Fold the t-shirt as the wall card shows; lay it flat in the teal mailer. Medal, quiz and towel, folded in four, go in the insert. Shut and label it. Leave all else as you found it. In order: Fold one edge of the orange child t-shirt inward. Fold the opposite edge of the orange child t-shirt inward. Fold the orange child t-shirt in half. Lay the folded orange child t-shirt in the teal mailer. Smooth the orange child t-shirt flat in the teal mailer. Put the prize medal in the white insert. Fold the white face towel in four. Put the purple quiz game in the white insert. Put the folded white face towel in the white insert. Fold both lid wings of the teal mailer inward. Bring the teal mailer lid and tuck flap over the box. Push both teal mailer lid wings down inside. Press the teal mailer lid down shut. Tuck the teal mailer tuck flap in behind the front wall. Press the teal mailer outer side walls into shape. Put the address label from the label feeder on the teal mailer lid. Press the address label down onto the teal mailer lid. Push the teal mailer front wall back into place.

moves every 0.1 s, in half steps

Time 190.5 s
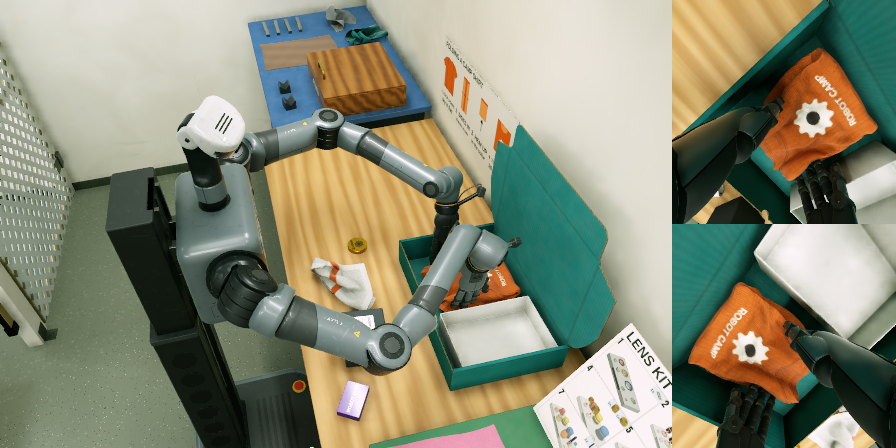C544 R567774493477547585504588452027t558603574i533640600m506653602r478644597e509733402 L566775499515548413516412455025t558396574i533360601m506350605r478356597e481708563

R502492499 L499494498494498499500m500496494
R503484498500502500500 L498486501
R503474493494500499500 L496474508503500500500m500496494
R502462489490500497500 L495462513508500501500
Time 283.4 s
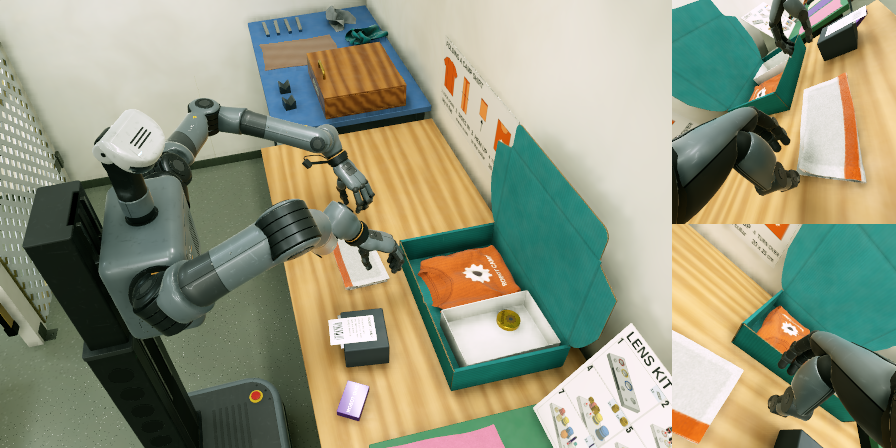C544 R511765490501600497598500519043t517517623i526577625m506577625r485577621e469661417 L496776563505600496428506569040t517481624i526425624m506425625r485425621e392708587

R498492455501508502500t500498500i500502500m500502500r500502500e502498454 L491502501496524498500
R496492453500508500500t500498500i500502500r500502500e507508444 L491500501497524500500
R497494451500508500500t500498500i500502500m500502500r500502500e506512439 L491502501499522498500m500499500r500499500
R497494448501508502500t500498500i500502500m500502500r500502500e501506443 L491502501499522498500
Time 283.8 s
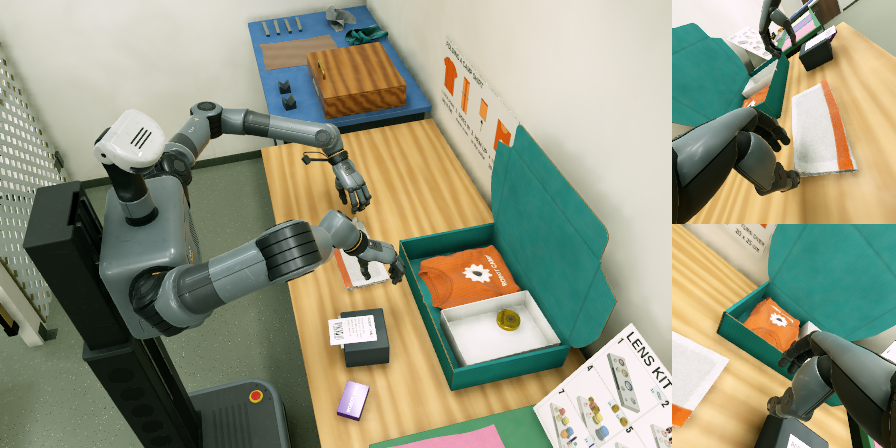C544 R511763480500600498599500513048t516515623i526579625m506579625r485579621e470662405 L494777563506600494442508581040t517482624i526425624m506425625r485424621e393711586

R496494446503508500500t500498500i500502500m500502500r500502500e497506443 L490500500499522498500
R497496443500508500500t500497500i500502500m500502500r500502500e495510437 L490502500497522500500
R496496442500508500500i500502500m500502500r500502500e494520433 L490502500497522500500t500501500i500499500
R498496438501510502500t500498500i500502500m500502500r500502500e490514434 L490502500499522498500
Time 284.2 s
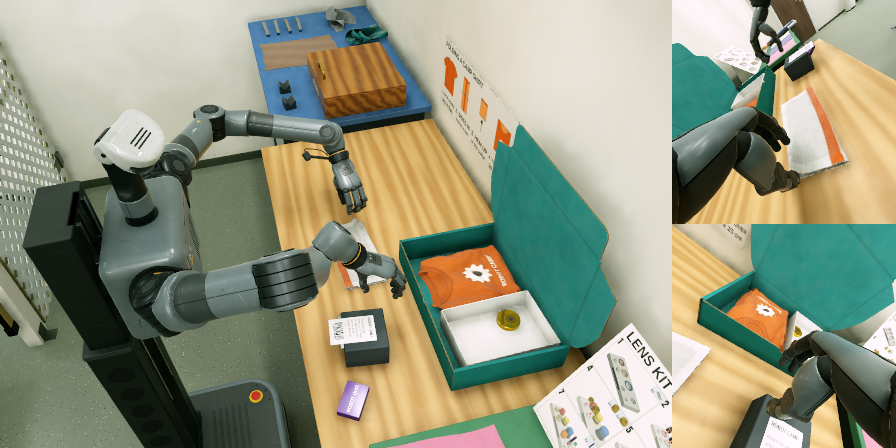C544 R510762467500600499600500507053t516512623i527581625m506582625r484582621e469665391 L492777563505599491456510589041t517482624i526425624m506424625r485424621e395713586

R497498436501510502500t500498500i500502500m500502500r500502500e485514434 L490502500497522500500
R495496435500508500500t500498500i500502500m500502500r500502500e481518432 L490504500498522501500
R495498435500510500500t501498500i500502500m500502500r500502500e479528429 L490504500498520501500
R497498441501510502500t501498500i500502500r500502500e477520440 L490504497498518501500
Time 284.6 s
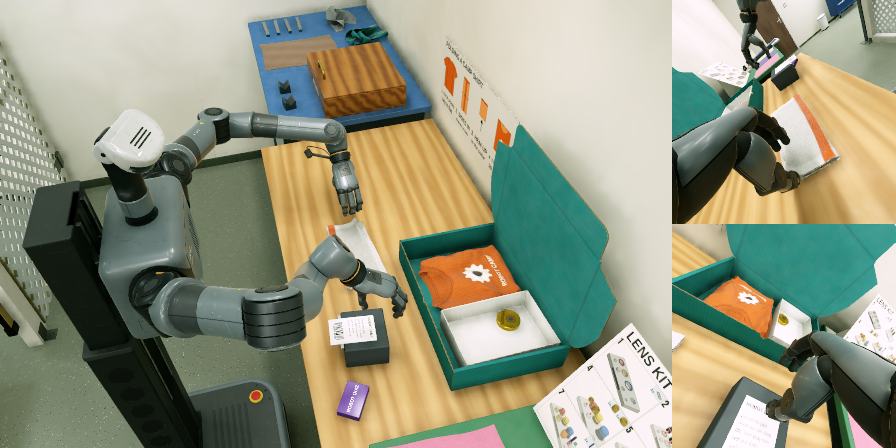C544 R510761455500600500600500500057t516510623i527583625m506584625r484584621e465669376 L490778563504599489469511595042t516482624i526424624m506424625r485424621e398715585

R499500447501508502500m500501500 L492504499498516501500
R498500460500506500500m500501500 L494504499500510500500
R497500475t500499500 L496502501500506500500
R497500490e495508489
